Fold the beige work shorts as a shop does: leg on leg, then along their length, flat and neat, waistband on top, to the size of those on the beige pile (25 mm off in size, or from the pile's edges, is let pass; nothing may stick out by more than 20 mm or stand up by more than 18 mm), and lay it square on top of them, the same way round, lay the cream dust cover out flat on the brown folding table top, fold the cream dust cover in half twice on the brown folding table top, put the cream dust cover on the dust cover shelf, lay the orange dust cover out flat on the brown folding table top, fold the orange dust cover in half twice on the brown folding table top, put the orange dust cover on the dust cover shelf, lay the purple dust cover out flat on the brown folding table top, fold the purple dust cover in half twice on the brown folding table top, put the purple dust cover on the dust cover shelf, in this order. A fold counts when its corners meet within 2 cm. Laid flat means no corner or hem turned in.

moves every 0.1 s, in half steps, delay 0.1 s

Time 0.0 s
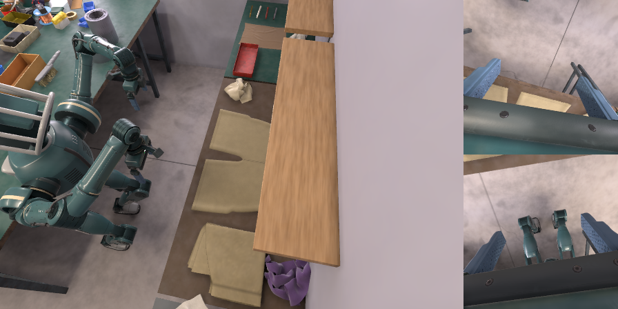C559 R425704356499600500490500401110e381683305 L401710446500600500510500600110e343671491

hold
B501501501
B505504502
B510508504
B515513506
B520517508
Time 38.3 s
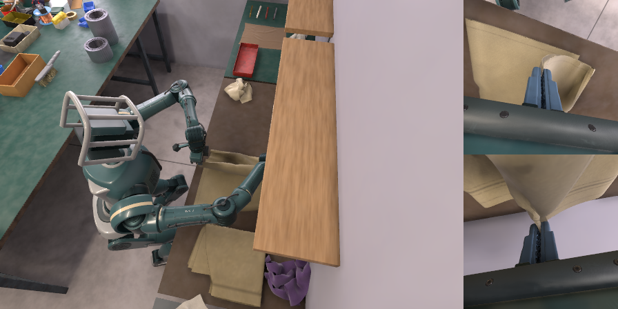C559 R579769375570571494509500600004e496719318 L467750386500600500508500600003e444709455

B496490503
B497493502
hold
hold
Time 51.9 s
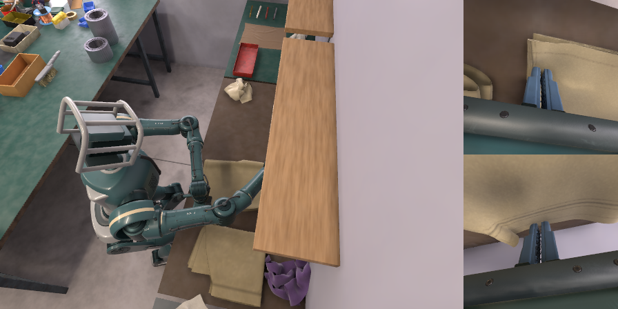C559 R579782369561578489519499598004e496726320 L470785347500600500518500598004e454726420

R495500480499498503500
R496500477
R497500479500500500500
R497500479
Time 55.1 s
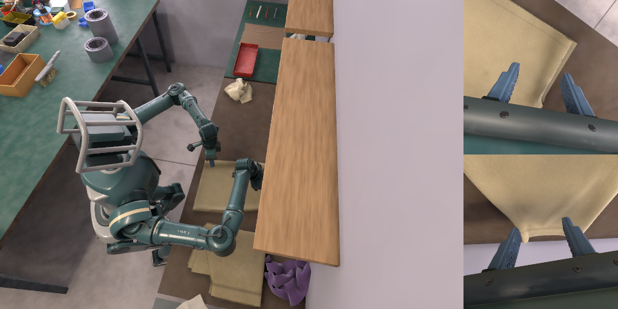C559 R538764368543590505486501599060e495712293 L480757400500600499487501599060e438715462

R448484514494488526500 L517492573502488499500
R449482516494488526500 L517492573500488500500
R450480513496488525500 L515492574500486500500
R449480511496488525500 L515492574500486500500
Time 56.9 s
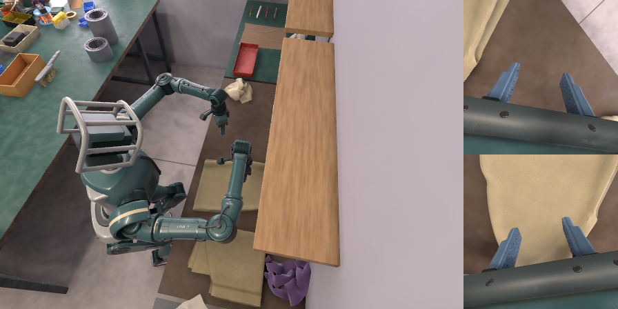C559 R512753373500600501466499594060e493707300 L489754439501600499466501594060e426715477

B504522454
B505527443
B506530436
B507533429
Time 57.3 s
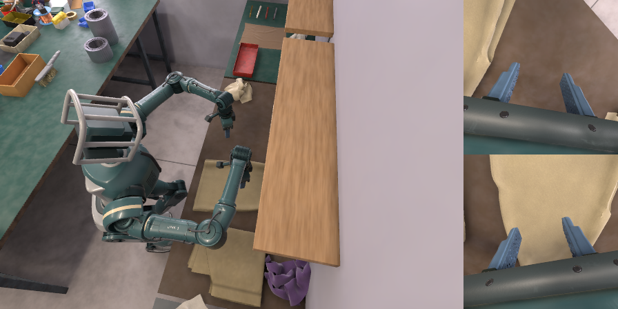C559 R511753364500600501480499598060e481707294 L498754433500600499481501598060e444715480

B507534427
B507534427
B507532430
B507530436
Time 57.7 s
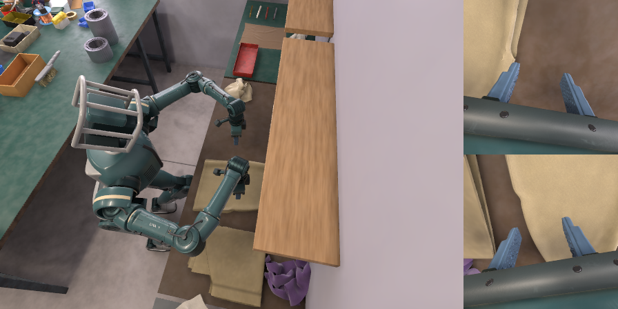C559 R507753352500600501502499600060e463707290 L510754421500600499503501600060e467715479

B505526444
B504521454
R500500500 B503515466
B502509481
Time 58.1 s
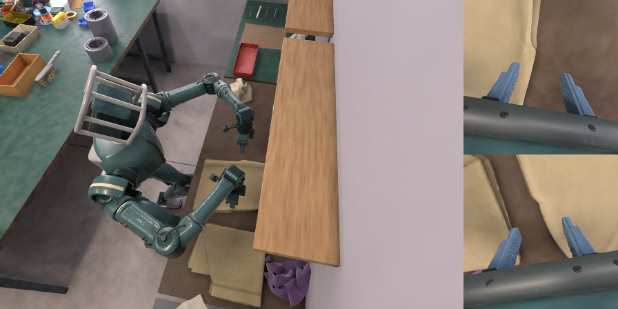C559 R503753343500600501519499598060e451707290 L518754411500600499520501598060e483715476

hold
hold
hold
hold
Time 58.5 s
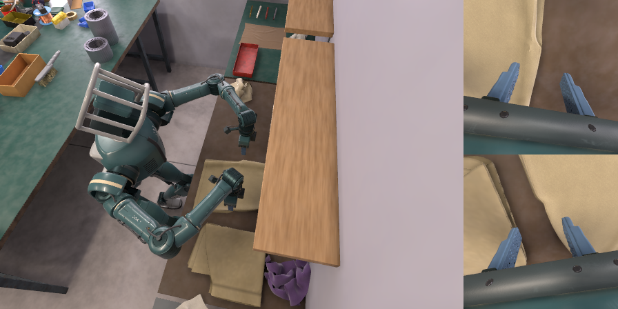C559 R503753342500600501520499598060e450707290 L518754410500600499521501598060e484715476

hold
R504510502502500499490 L501510497498500501490
R508522507 L503520494
R513536511504500500500 L506532490496498500500
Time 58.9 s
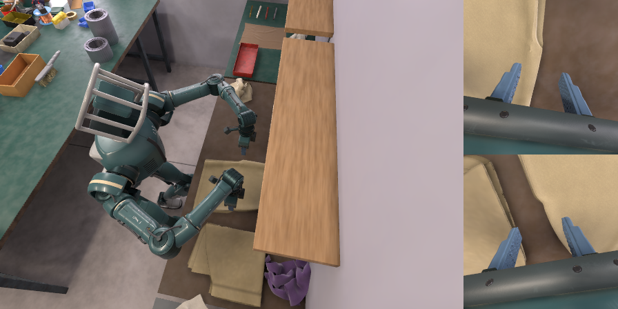C559 R504755343501600501520498598051e450709290 L518756409500600498521502598050e484716476

R518544515508498498500 L506542487492498502500
R520548514510498497500 L508546486492498502500
R520550514508500498500 L508546486491498501500
R517550513511500498500 L505546485489498502500
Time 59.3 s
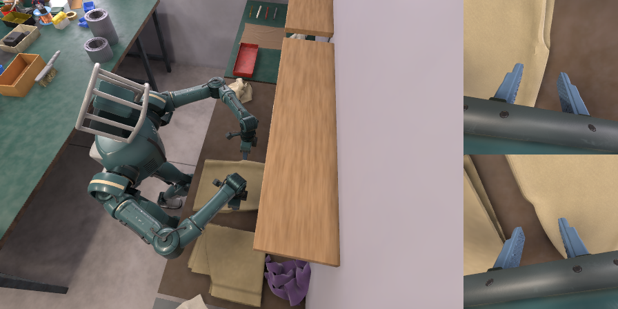C559 R508766346502600507520492598050e452715291 L520765406499600492519508598050e484721476

R514550513511498498500 L505548488489498502500
R509550508508500498500 L503550494492498502500
R503550505505500497500 L501550497494500501500
R499548503 L502546499
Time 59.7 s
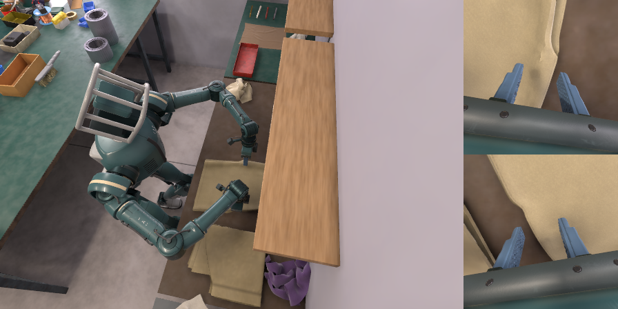C559 R510777348503599514519486597050e453721291 L521776405497599486518514597050e484728477

R500542500 L499540498e498512504
R500530500 L500530500
R499520498 L500520500
R500510500
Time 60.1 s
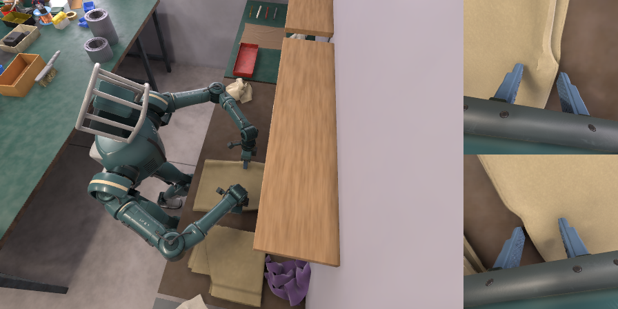C559 R510784348503599514519486597050e453725290 L521783405497599486518515597050e484730477

hold
L500500500
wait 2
R500502500 L500502500
R500504500 L500504500
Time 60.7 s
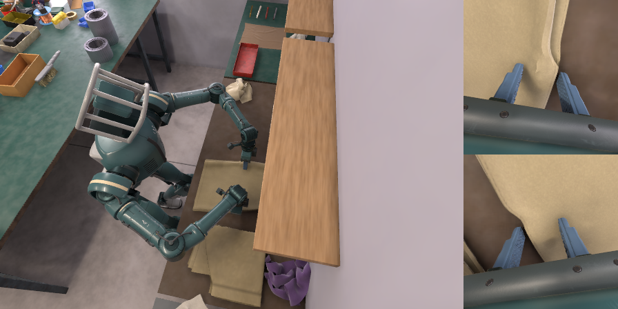C559 R510784348503599514519486597050e453725290 L521784405498599486518515597050e483730477

R500504500 L499504498
R500504500 L499504498
R500506500 L500506500
L500506500
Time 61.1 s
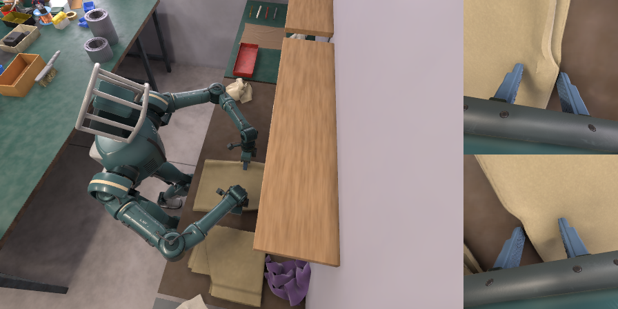C559 R510785348504599514519486597050e453725291 L520785405498599486518515597050e483731477

L502506499
R500506500
hold
hold
R501506502501500502497 L502506499500500500497
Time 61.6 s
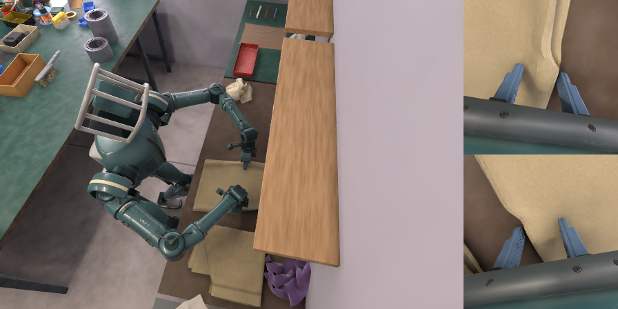C559 R510785348504599513519486597050e453725291 L520785405498599486518514597050e484731477

L501506497500500500497
R500506504502500499497 L499504494498500501497
R501506506502500499497
R502504508 L500504496498500501497
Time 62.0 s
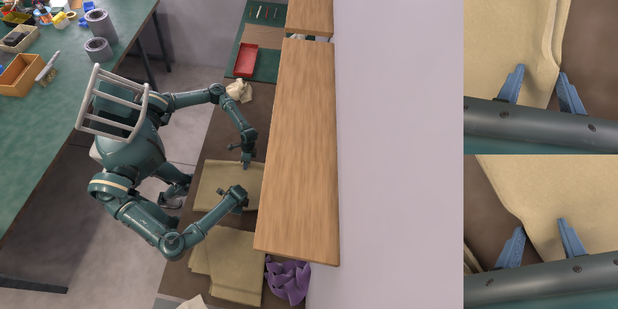C559 R510785348503599513519487597046e453725291 L520785404497599487518513597046e484731476

R502504508502498499497 L499504494
R501504506 L499504494497500499497
R500504504502500499497
R501504506 L500504496498500501497
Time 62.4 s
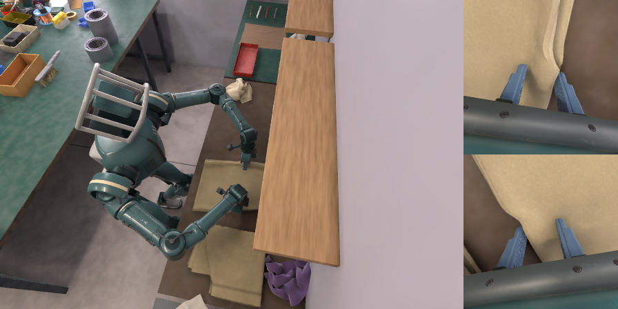C559 R510785349504599513519486597041e453725291 L520785404498599486518514597041e484731476

R501504506501500502497 L500504493
L500504493498500501497
R500504504502500499497
R501504506 L500502496498500501497
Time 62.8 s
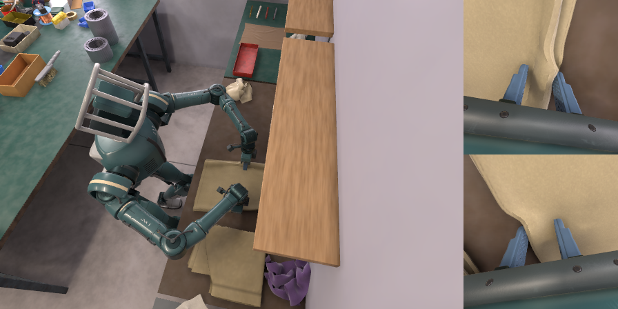C559 R510785350504599513519486597036e454725292 L520785403497599486518514597034e484731475

R501504506503500501497 L499504494
L500504496500500500497
R500504504500500500497 L500504496
R501504506 L500504496500500500497
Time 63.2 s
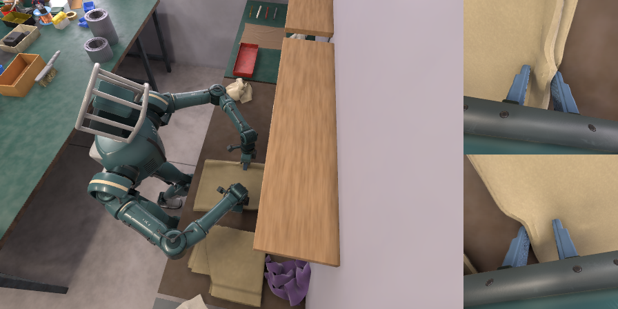C559 R510785350503599513519487597032e454725292 L520785402498599486518514597029e484731475

R501504506502500499497 L500504496
R501502506 L501504497498500501497
R500504504503500501497 L500504496
R500504504 L499504498500500500497
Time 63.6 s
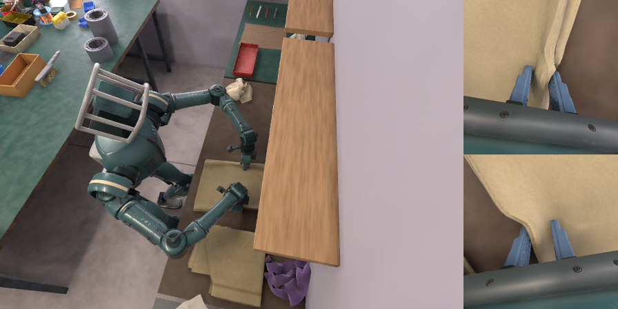C559 R510785351503599514519486597027e454725293 L520785401497599485518515597024e484731475

R500504504500500500497 L499504498
L501504497502500499497
R500504504500500500497
R502504503 L499506498501500502497
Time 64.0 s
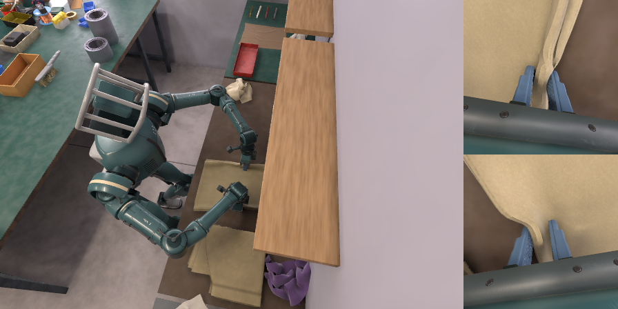C559 R510785352504599514519486597022e454725293 L520785401498599486518514597021e485731474

R502504503500500500497
R500504504 L500506500500500500497
R500504504500500500497 L499504498
L499504498503500501497
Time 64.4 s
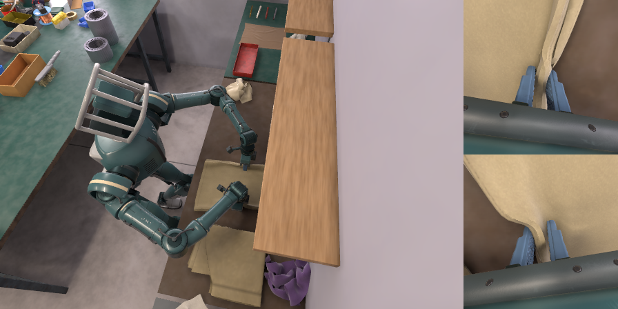C559 R511785353504599514519486597018e455725294 L520785400498599485518515597017e485731474

R501504502500500500497 L501506497
R502504503 L501506497500500500497
R502504503501500502497 L498504497500500500497
L498504497500500500497
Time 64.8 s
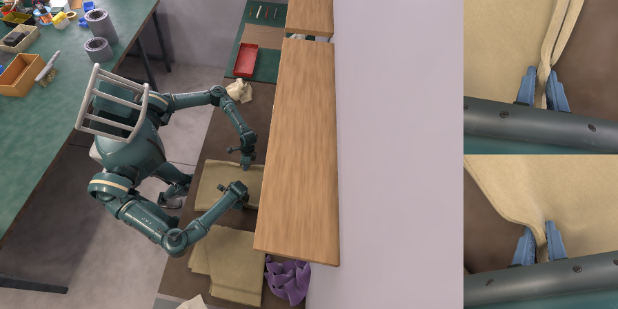C559 R511785353504599514519485597016e455725294 L520785400498599486518514597016e485731473

R501504502500500500497 L499504498500500500497
L500504500501500502497
R501504502500500500497 L500504500501500502497
R500504500500500500497 L499504498500500500497
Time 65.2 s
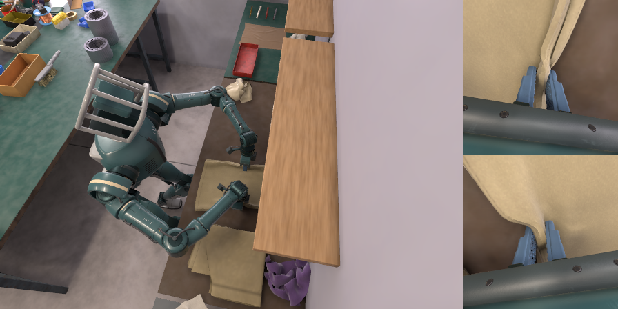C559 R511785353504599514519485597015e455725294 L520785399497599486518514597016e485731473

R500504500498500501497 L500504500500500500497
R500504500498500501497 L500504500500500500497
R500506500500500500497
R500504500500500500490 L500504500501500502492
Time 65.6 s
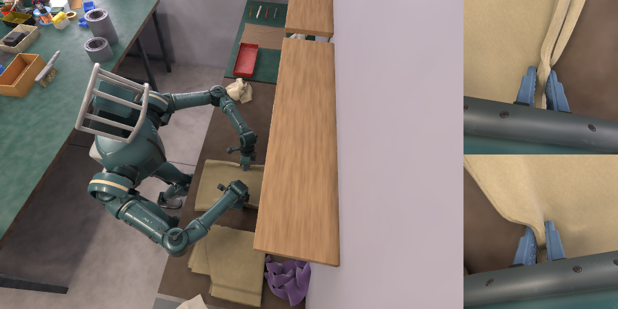C559 R511785353504599514518486597014e455725294 L520785399498599486518515597016e485731473

L500504500501500502492
R501506502501500502494 L499506498500500500493
R501506502501500502494 L499506498500500500493
R500504500500500500494 L500506500500500500493
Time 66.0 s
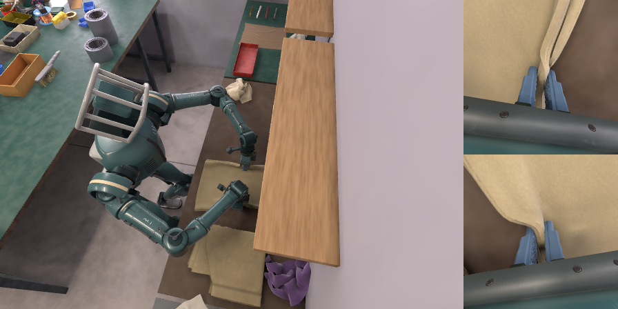C559 R511785353503599514519486597012e455725294 L520785399498599486518515597013e485731473

hold
hold
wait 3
R500496500 L498496501
R498484501 L498486501503500501500
